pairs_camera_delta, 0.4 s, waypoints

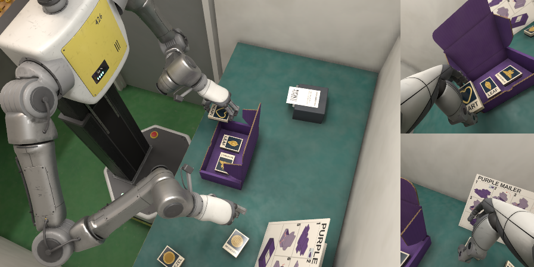R 82 212 1014, 27 16 95, 91 28 -30, 42, tips 12 11 130, 16 91 132, 7 47 80, -11 43 71. L 71 -73 1240, 14 46 87, -94 -22 27, 70, tips 12 -7 134, 26 -93 136, 7 -94 135, -11 -47 60. Base. Camera 1188, -13 -47 -87

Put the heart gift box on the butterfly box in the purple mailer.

R: position x=+0 y=+1 z=+0 grip=+1 thumb thumb_x=-1 thumb_y=-1 thumb_z=+0 index index_x=+0 index_y=+0 index_z=+0 middle middle_x=+0 middle_y=+0 middle_z=+0 ring ring_x=+0 ring_y=+0 ring_z=+0 | L: position x=-3 y=+141 z=-53 rotation rx=-0.3 ry=+0.1 rz=+1.0 grip=-15 thumb thumb_x=-1 thumb_y=-13 thumb_z=+0 index index_x=-1 index_y=+7 index_z=+0 middle middle_x=+0 middle_y=+7 middle_z=-1 ring ring_x=+0 ring_y=+0 ring_z=+0
